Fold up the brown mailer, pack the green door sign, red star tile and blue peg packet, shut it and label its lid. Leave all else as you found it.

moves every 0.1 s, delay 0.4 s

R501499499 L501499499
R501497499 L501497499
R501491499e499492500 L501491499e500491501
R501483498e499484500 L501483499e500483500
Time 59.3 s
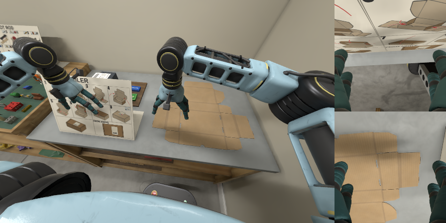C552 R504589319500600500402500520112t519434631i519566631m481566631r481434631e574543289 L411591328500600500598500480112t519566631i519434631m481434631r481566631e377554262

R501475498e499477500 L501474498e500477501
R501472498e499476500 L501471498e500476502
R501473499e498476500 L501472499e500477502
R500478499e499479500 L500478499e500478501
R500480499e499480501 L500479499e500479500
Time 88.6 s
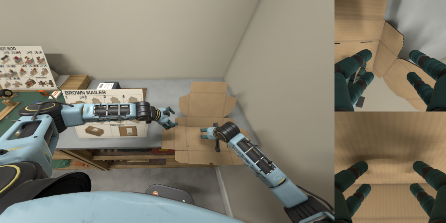C552 R564655326501592538400499504060t519462631i519539631m481538631r481462631e599605237 L508634337557575533480474594050t518533631i519467631m481467631r481533631e405574299

R508504506486500501500 L542518446509497522500
R504507502 L544520447509498521500
R500509499 L544523449510498520500
R500509498 L541528453510498518500
R499510499 L530540462510499513500
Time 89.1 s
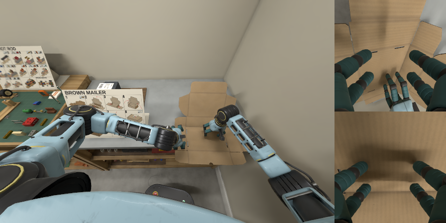C552 R570656330500600506400500504060t519462631i519539631m481538631r481462631e594601254 L519639312531585544490457590050t518533631i519467631m481467631r481533631e428584304

R499510499500500499500 L519548475509500507500
R499511500 L508538496506500502500
L503517514502500500500
L501495519497501500500
L500481515493501500500
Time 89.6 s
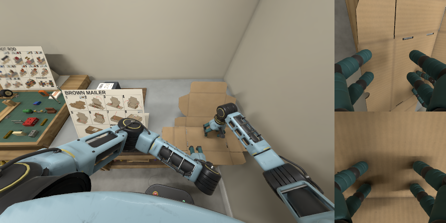C552 R571659331500600500400500504060t519462631i519539631m481538631r481463631e591601258 L536652292504582558501442582050t518533631i519467631m481467631r481533631e467594295

Rt500500501i500500501m500501501r500500501 L500474512490500500500
Rm500502501 L500473514487500500500
L501474519485500500500
L501476523484500500500i500505499m500504499
L501479527485500500500m500505499
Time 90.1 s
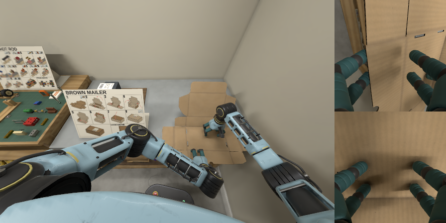C552 R571660332500600500400500504060t519462631i519538631m481537631r481462631e591601259 L539658294502580560503440580052t518533631i519465631m481466631r481533631e471596293

L501483529487500500500i500506499m500506499
Rt499500501m500503501 L501487531488500500500i500506499m500506499
L501491533489500500500i500507499m500507499
Ri500500501 L501497534489499500500
R500511499 L501502534489499500500i500507500m500507500
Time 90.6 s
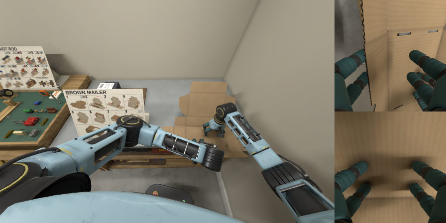C552 R571659332500600500400500504060t519462631i519538631m481537631r481462631e591601259 L539647301502591541504459591054t518533631i519464631m481464631r481533631e465591300

Rr500499500 L501507533489500500500
L501511532491500500500i500506500m500507500
Rt499500500m500504500 L501515530492500500500
L500517526493500500500i500506499
L500513518
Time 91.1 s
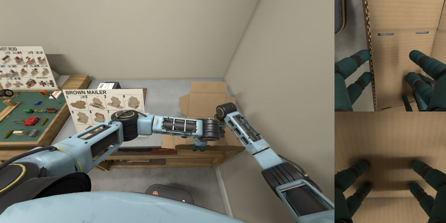C552 R571659332500600500400500505060t519462631i519538631m481537631r481462631e591601259 L540644314501597524503476597052t518533631i519466631m481466631r481533631e463587303

hold
hold
hold
hold
L499502504
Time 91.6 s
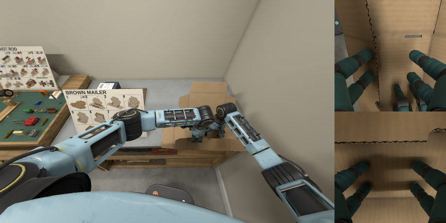C552 R571659332500600500400500505060t518462631i519538631m481538631r481462631e591601259 L540650324500599511504489599051t518533631i519467631m481466631r481533631e466586302

Rm500501500 L499495495504499500500i500508500m500508499
L499487484508499500500
L499484473511500500500
L499486466513500500500
Rt500501500 L499493463513500500500i500502500
Ri500501500m500500501 L499498464513500500500m500501500e502503497
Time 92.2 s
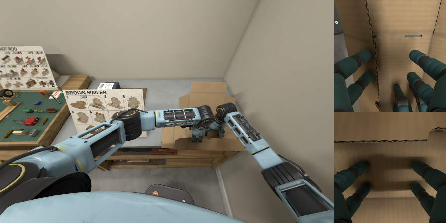C552 R571659332500600500400500505060t518462631i519538631m481539631r481462631e591601259 L540648323501599513504487599050t518533631i519468631m481468631r481533631e466586302

L499501475509500500500i500499500m500499500
Li500496500m500496501
Rm500499500 L500501497i500495500m500495501
hold
hold
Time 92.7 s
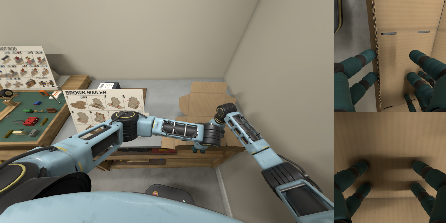C552 R571659332500600500400500505060t518462631i519538631m481539631r481462631e591601259 L539644308501595532504468595045t518533631i519472631m481473630r481533631e463588302

Ri500501501m500498501
Rr500500501 Lm500499500
L501501501
L501502502
Rm500497500
